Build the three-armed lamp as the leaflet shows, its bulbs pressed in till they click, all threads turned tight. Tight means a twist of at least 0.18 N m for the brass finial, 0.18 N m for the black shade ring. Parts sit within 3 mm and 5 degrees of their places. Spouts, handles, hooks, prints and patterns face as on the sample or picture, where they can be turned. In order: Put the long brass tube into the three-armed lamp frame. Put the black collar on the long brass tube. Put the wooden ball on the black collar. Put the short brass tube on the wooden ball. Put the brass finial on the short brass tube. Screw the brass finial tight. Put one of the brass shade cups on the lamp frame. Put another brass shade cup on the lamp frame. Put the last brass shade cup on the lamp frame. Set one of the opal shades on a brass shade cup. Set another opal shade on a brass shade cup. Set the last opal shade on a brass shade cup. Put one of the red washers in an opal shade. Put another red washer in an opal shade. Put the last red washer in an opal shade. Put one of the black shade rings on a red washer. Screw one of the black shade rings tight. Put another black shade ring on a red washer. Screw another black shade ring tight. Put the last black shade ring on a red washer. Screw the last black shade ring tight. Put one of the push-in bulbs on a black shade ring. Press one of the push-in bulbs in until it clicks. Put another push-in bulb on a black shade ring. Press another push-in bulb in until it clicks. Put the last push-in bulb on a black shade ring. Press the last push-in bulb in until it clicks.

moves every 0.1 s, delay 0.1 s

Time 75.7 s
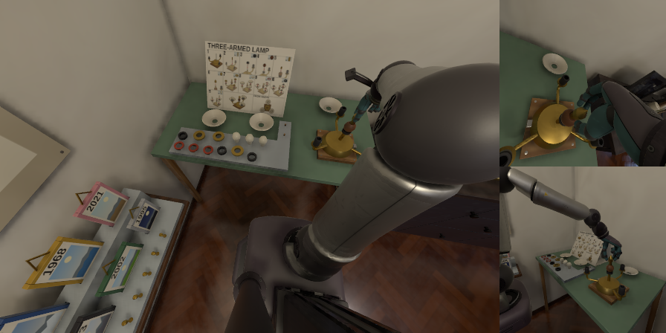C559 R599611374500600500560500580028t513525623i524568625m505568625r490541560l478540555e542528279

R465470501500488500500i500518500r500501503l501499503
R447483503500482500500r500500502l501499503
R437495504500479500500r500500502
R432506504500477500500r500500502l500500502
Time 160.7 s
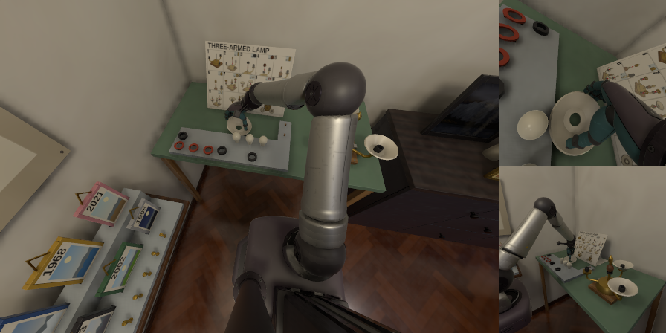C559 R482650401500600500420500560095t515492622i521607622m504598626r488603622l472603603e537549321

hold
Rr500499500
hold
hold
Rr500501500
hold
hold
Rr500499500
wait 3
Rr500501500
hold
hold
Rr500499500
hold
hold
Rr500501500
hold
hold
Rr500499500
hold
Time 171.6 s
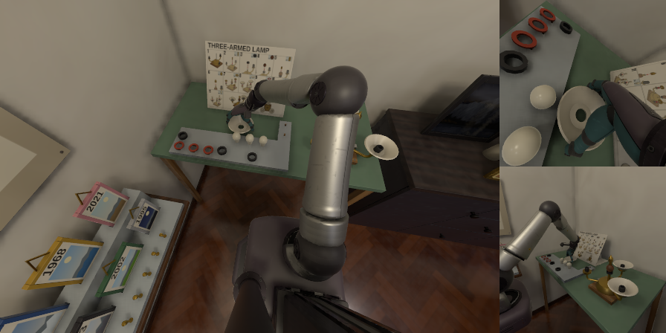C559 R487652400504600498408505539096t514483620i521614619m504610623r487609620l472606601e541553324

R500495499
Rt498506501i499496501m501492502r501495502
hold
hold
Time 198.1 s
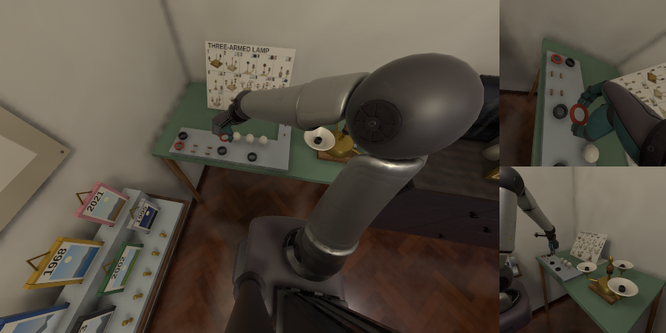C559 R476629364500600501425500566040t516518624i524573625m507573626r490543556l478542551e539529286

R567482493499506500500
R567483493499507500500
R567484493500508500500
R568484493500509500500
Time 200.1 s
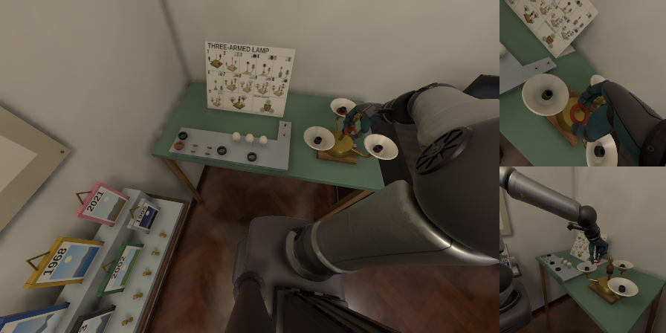C559 R591611355500600500492500600040t516518624i524573625m507573626r490543556l478542551e545526266

R565513494500523499500
R564518494500521499500
R556522495500518499500
R544524495500513499500
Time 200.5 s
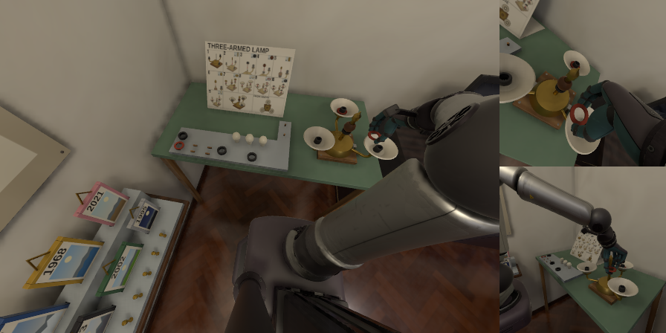C559 R614615354501600500519500598040t516518624i524573625m507573626r490543556l478542551e552527273

R528519497500509500500
R514511497
hold
R500500499501500499500
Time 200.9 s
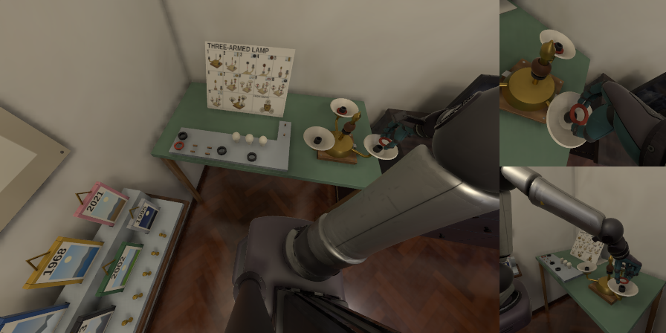C559 R626622352500600499531500595040t516518624i524573625m507573626r490543556l478542551e558529278

hold
hold
hold
hold
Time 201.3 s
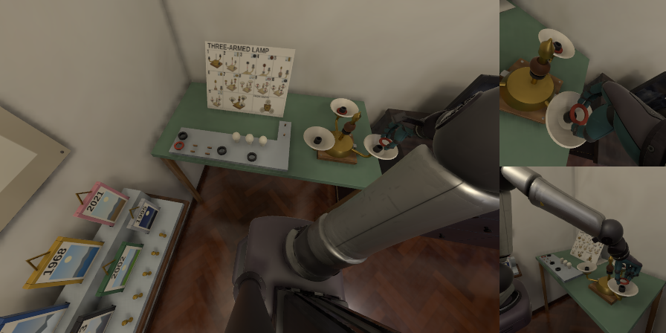C559 R626622352501600500531499595040t516518624i524573625m507573626r490543556l478542551e558529278

hold
R499500499
hold
R498500500
R499499500
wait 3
R500509499
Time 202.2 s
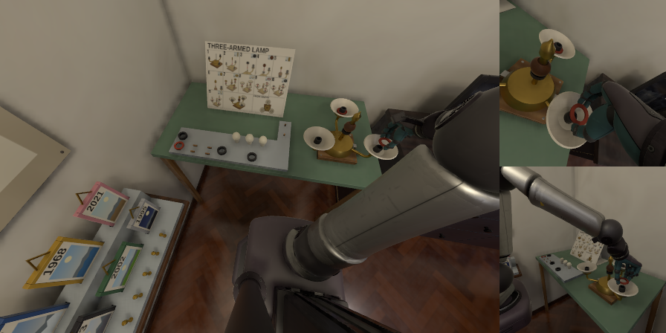C559 R626622353501600500531499595040t516518624i524573625m507573626r490543556l478542551e558529278

R500517499
R499521499
R499518500
R500515500
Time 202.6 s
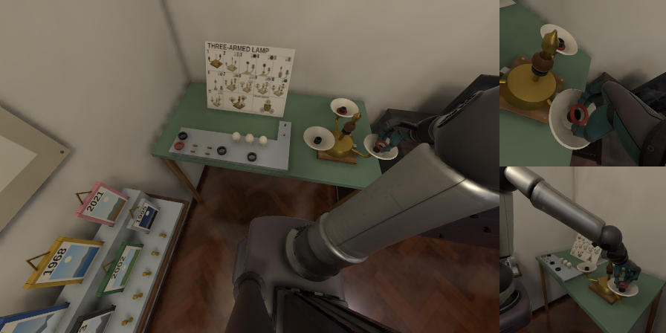C559 R626627353501600500531499595040t516518624i524573625m507573626r490543556l478542551e560530279

R500513499t500507500i500497500m499496499
R500508499t500502500i500499500m500499500
R499502499t500499500i500501500m500501500
Rt500497500i500503500m501503500
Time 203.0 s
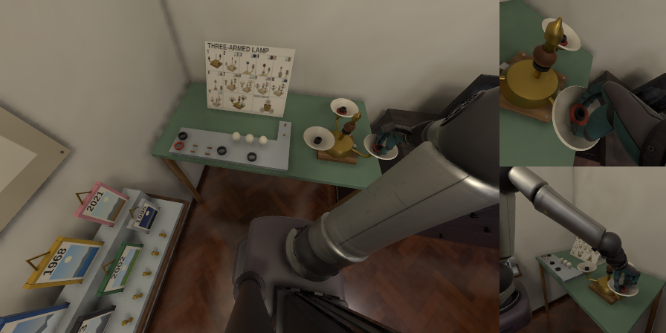C559 R626632353501600500531499595041t515517625i524573625m506573626r490543556l478542551e562530280

Rm500503500
hold
R500499499
hold
hold
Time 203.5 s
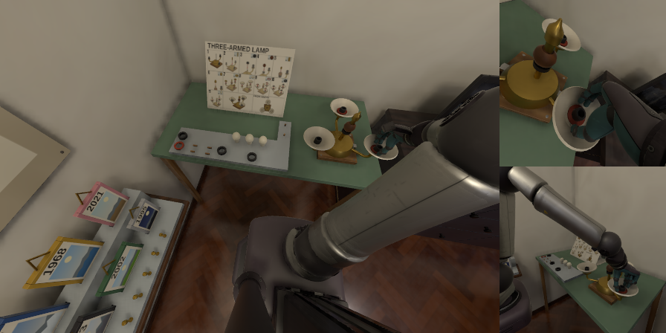C559 R625631353501600500531499595045t515516625i524575625m507576626r490543556l478542551e562530280

R498485499500497500500t500494500i500505500m500506500r500499502l500499501
R495470500500493500500t500493499r500498506l501498505
R484454501500487500500t500496499i500505500m500504499r500498504l500499504
R471449502500482500500t500501500r500497504l500499503
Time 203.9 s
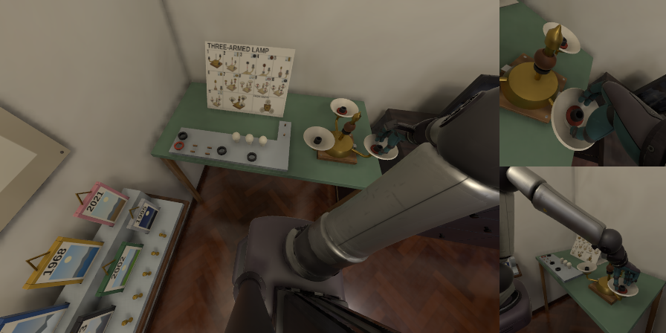C559 R625627353501600500528499596053t515511625i524579625m507581626r490542558l478540552e560530279

R455454503500480500500r500498504l500500502
R445463504500479500500
R437474504500479501500
R434481505500479501500r500500502l500500502
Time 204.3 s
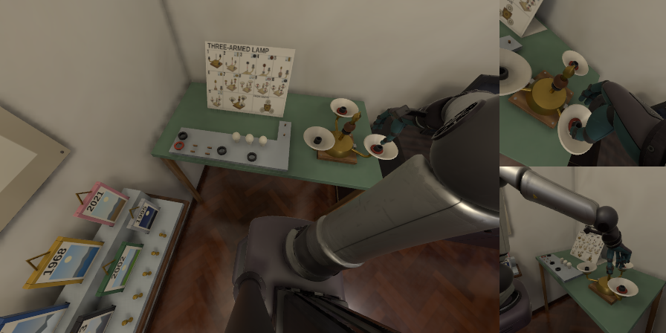C559 R612612354502600501507499600054t515512624i524581625m507581625r490539563l478540556e552527272

R432488505499480501500
R431493505500481500500r500501501
R431497505500482501500r500501501l501499502
R431500505500482501500
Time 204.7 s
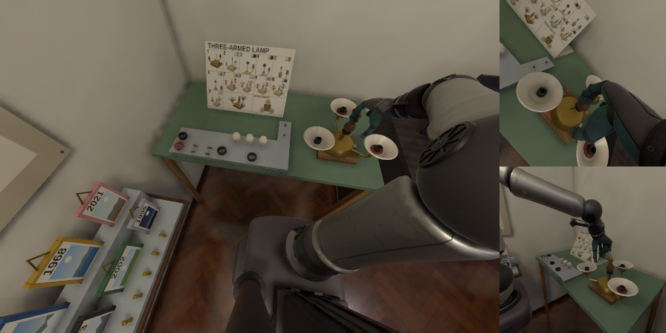C559 R590607356501600500483500599054t515512624i524581625m507581625r490539565l478540558e544526265

R431502506500482501500
R431504506500482500500
R432506506500483500500
R432507505500484500500
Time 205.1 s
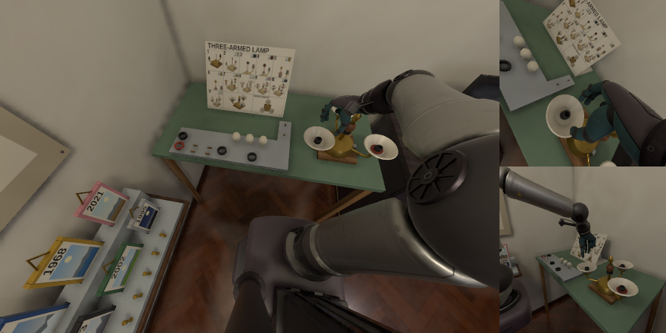C559 R566607358501600501462500593054t515512624i524581625m507581625r490540566l479539560e540526260

R432509505500484501500
R432509505500485501500
R432510505500485501500
R432511505500486501500
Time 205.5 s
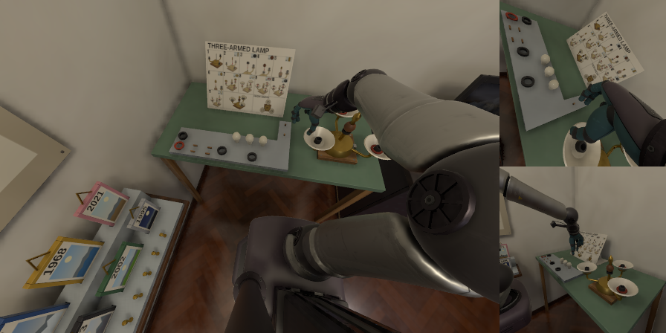C559 R543610360501600500445500584054t515512624i524581625m507581625r490540566l479539560e540526259

R432512505500486501500
R433513506500486500500
R433513506500487500500
R433514505500487501500
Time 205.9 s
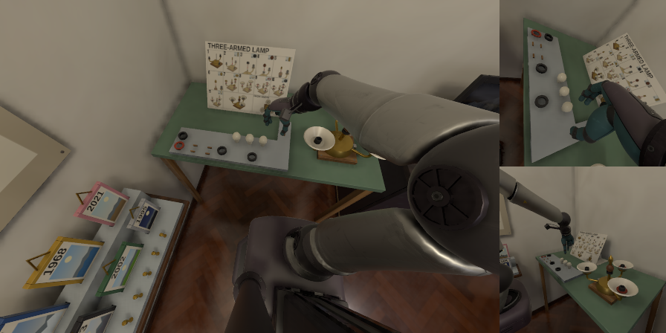C559 R519614362500600500432500574054t515512624i524581625m507581625r490540566l479539560e542526264

R433515505500488501500
R433515505501488501500
R433515505501489501500
R433516505501489501500
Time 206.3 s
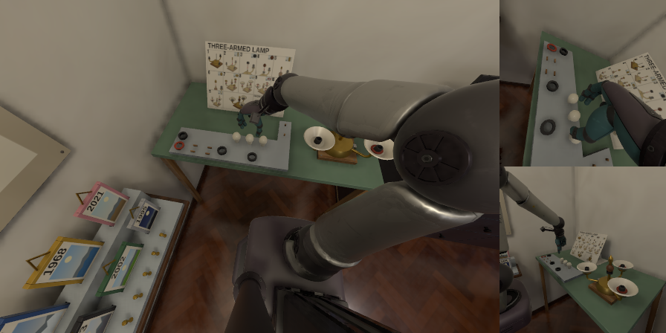C559 R496619364500600500422501563054t515512624i524581625m507581625r490540566l479539560e544527275

R434517505500490500500
R434517505500490500500
R434517505500491500500
R434518505500491501500
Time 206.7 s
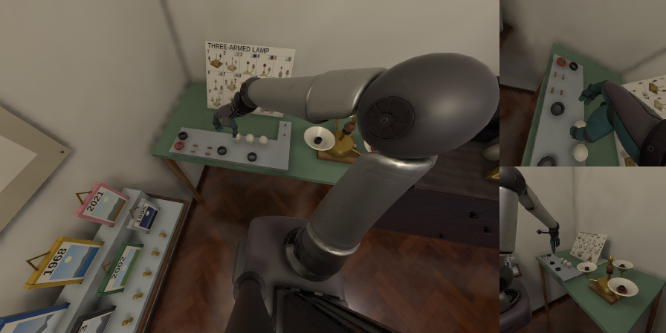C559 R473625366501600500415501552054t515512624i524581625m507581625r490540566l479539560e541530290

R434518505501491501500
R435519505501492501500
R435519504501492501500
R435520504500493500500
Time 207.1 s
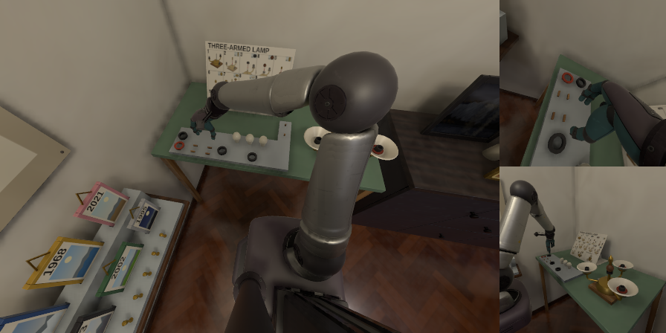C559 R450632368500600500410500543054t515512624i524581625m507581625r490540566l479539560e531537303

R436521505
R437521504500499500500
R446518503501502501500
R458514502501504501500
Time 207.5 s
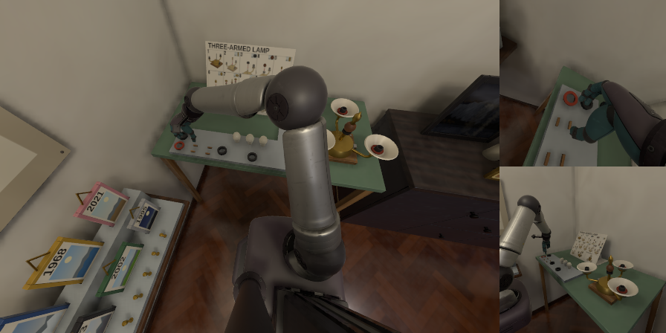C559 R428639370501600499407501537054t515512624i524581625m507581625r490540566l479539560e516547312

R476508501
hold
hold
hold
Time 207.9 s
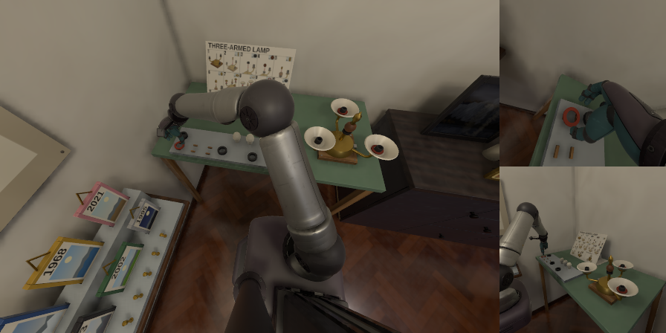C559 R417643370500600500409500540054t515512624i524581625m507581625r490540566l479539560e507552313

hold
hold
hold
R502499499
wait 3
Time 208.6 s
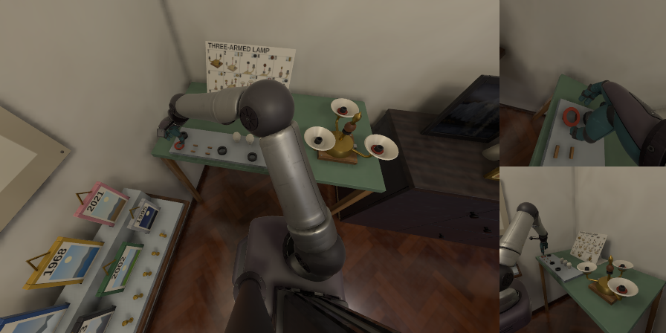C559 R417643370500600500409500541054t515512624i524581625m507581625r490540566l479539560e507552313

R501507499
R501515499
R502520499
R501519499
R501515499
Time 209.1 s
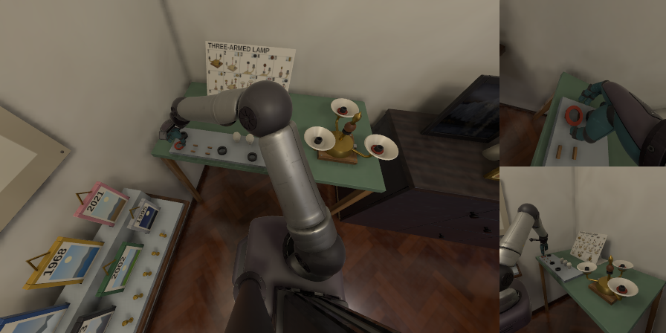C559 R418647370500600500409500541054t515512624i524581625m507581625r490540566l479539560e506554315

R501513499
R501508499
hold
hold
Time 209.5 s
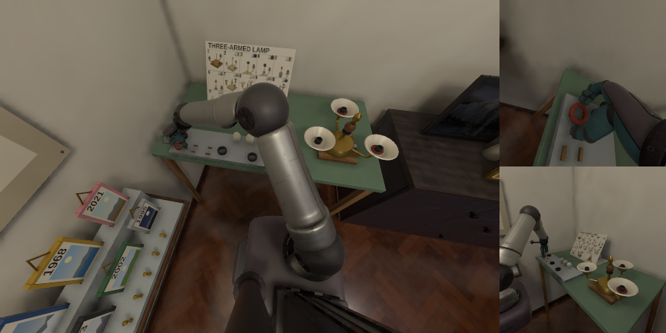C559 R418652370500600500409500541054t515512624i524581625m507581625r490540566l479539560e505556316

Rt500505500i500495500m500495500
hold
Ri500495500m500495500
Rt500504500i500495500m500495500
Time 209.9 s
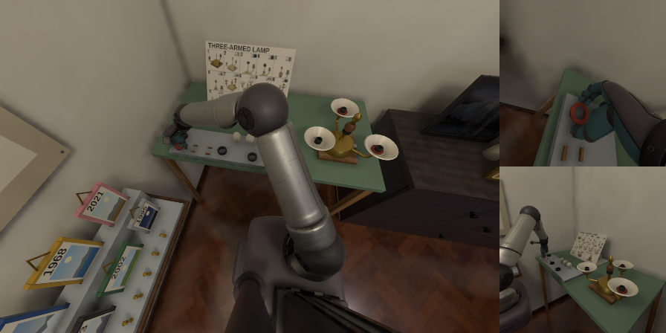C559 R418653370500600500409500541047t515515625i524578625m507578625r490540566l479539560e505556316

Rt500504500i500495500m500495500
Rt499504500i500495500m500495500
Rt500501500i499499500m499500500
Rt500506499i499498499m500499499r500500499l500501499
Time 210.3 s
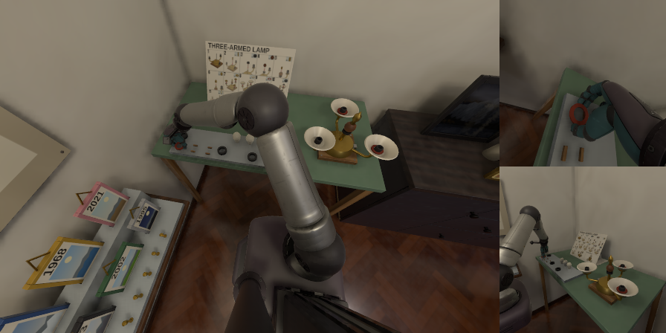C559 R418653370500600500409500541041t515517625i524573626m507573625r490540566l479539560e505556316

Rt501510498i499497499m500498499r500500497l500500497
Rm500497499l501500497
Ri500495499m500495499r500500497l501500497
Rr500500497l501501497
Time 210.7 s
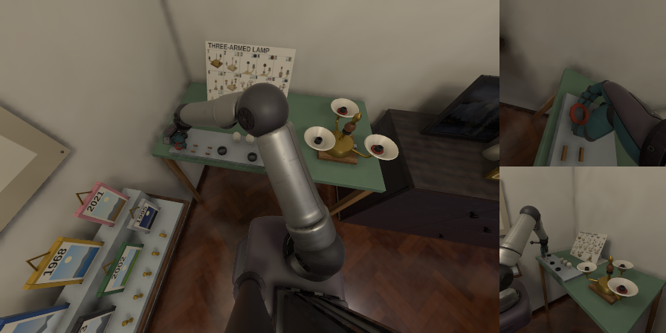C559 R418653370500600500409500541040t515519624i524574625m506574625r490540564l479539557e505556316

hold
Rr500500497l500500498
Rr499500497l500500498
hold
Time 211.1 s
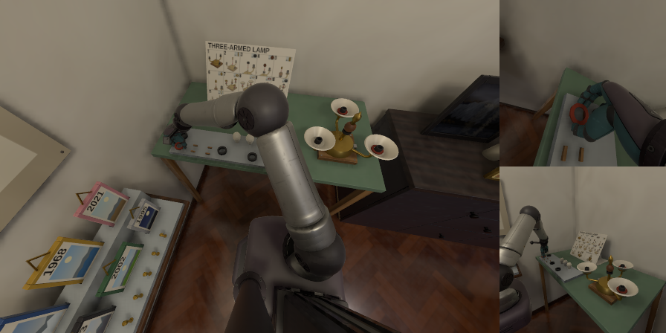C559 R418653370500600500409500541039t515519624i524573625m506573625r491540560l479540554e505556316

Rr500501498l500501498
R501495499
R501488499e498496494
R508479499500502500500r499501499l500501499
R520473498500505500500
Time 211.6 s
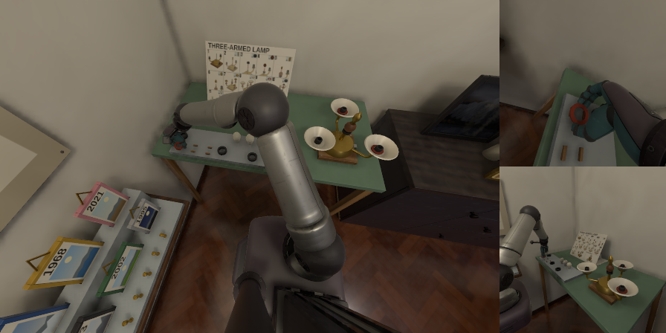C559 R418652370500600500409500541039t515519624i524573625m506573625r491541558l479541552e505555316

R537471497501508500500
R552471497501511500500r500501499
R561474496500512500500
R566477496500513500500
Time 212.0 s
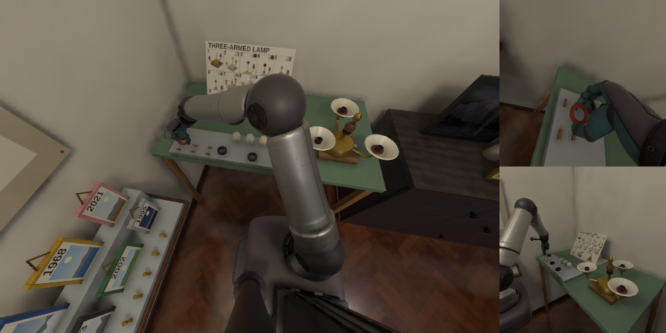C559 R428642370500600500412500548039t515519624i524573625m506573625r490542557l478541551e512546309

R567480495500513500500
R567481495500514499500
R567482495500513499500
R568483495500513499500
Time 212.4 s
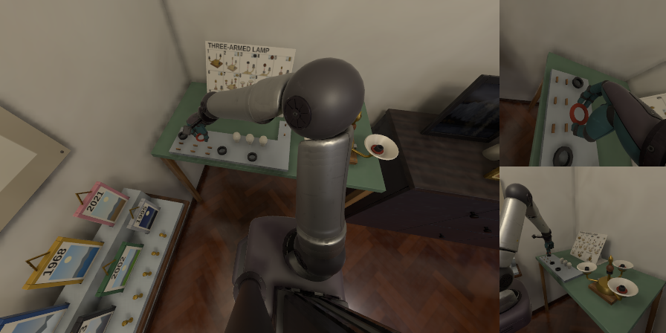C559 R450635369500600501421499561039t515519624i524573625m506573625r490542556l478541551e524536299

R568484495500513500500
R568484495500513500500
R568485495500513500500
R568486495500513499500
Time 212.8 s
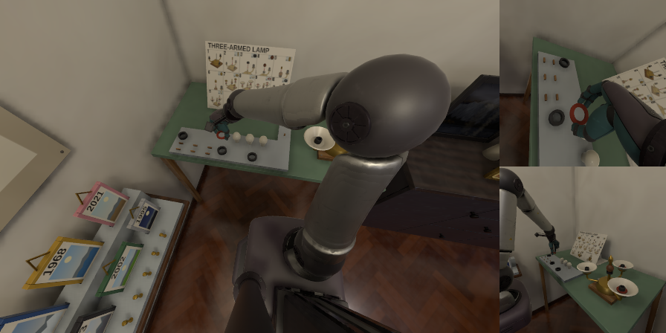C559 R473630368500600501431499572039t515519624i524573625m506573625r490542556l478541551e534530287

R569487495499514499500
R569488495499513499500
R569488495500513500500
R569489495500513500500
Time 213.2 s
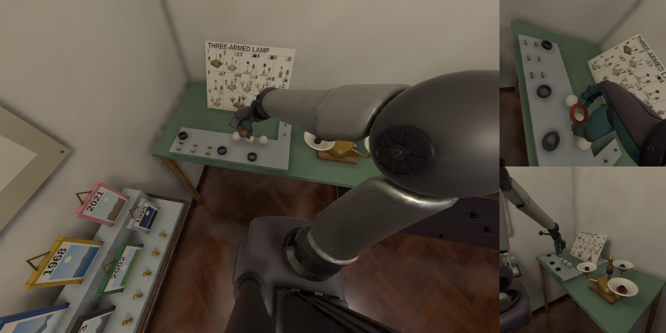C559 R496625367500600500444500583039t515519624i524573625m506573625r490542556l478541551e540527275

R569490495500514499500
R569491495500513499500
R569492496500513499500
R570493496500513500500
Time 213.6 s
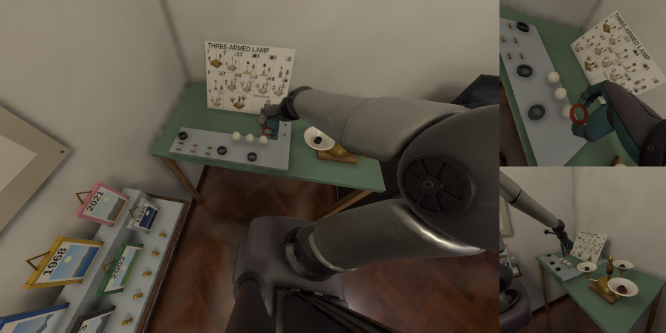C559 R519622366501600500457500590039t515519624i524573625m506573625r490542556l478541551e541526266

R570494495500513500500
R570495495500513500500
R569498495500513499500
R569501496500512499500
